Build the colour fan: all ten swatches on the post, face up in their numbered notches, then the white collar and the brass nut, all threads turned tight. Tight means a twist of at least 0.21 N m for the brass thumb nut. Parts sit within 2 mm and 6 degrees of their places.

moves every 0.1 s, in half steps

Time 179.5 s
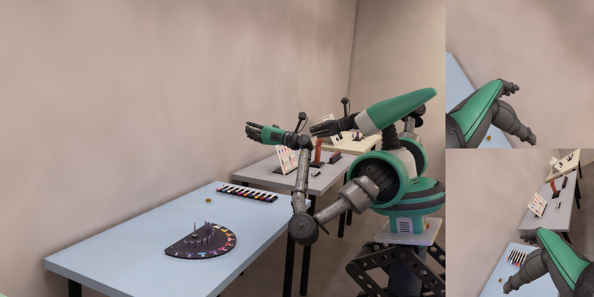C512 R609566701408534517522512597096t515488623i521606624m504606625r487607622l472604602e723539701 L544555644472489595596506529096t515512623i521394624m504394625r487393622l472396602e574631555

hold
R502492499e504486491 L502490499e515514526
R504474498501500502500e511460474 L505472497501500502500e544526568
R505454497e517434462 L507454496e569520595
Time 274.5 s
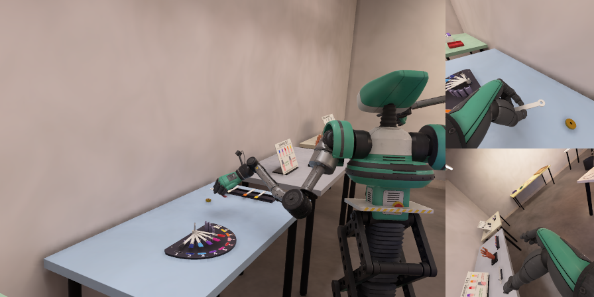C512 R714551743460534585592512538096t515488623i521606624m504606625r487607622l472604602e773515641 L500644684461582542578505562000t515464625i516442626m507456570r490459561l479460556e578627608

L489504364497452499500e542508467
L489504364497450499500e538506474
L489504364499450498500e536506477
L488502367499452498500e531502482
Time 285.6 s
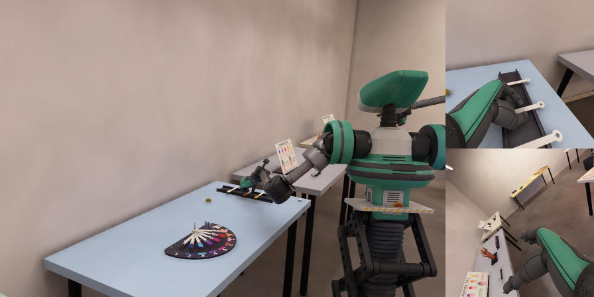C512 R714551743460534585592512538096t515488623i521606624m504606625r487607622l472604602e773515641 L545663758522582553589506454007t515469625i515438626m506457574r490460566l479461559e563622635

L500512500
hold
hold
hold
Lt500493500i501507500
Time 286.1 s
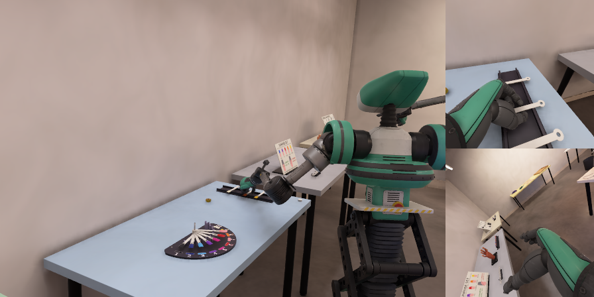C512 R714551743460534585592512538096t515488623i521606624m504606625r487607622l472604602e773515641 L545664758522582553589506454006t515469625i515438626m506457574r490460566l479461559e564623636

hold
Lt500493499i501508499
Lt500496499
Lt500495498i501506498m500500498r500500498l500500499
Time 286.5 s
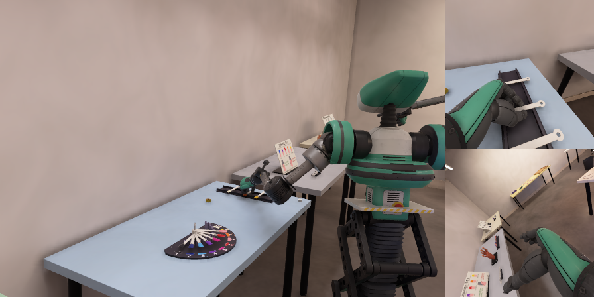C512 R714551743460534585592512538096t515488623i521606624m504606625r487607622l472604602e773515641 L545664758522582553589506454000t515465625i516443626m506457574r490460566l479461559e564623636

Lm500500497l500500498
Lm500500497r500500497l500500498
Lm500500497r500499498l500500498
hold
hold
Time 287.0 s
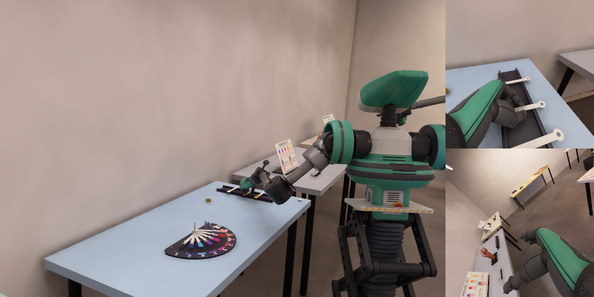C512 R714551743460534585592512538096t515488623i521606624m504606625r487607622l472604602e773515641 L545664758522582553589506454000t515465625i516443626m506456570r490459562l479461557e564622636

L500492500
L500484500
L500486500
L502494499
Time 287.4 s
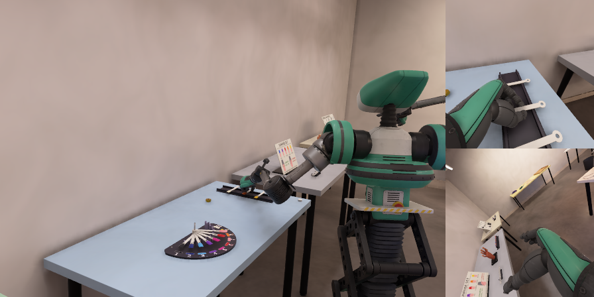C512 R714551743460534585592512538096t515488623i521606624m504606625r487607622l472604602e773515641 L545662758522582553589506454000t515465625i516443626m506456570r490459562l479461556e563622635

hold
hold
R500498500 L500498500
R501486497e498488496 L500486500e519508502
R500468496e495466489 L500466500502500499500t502495499r500500499l500499499e540508504
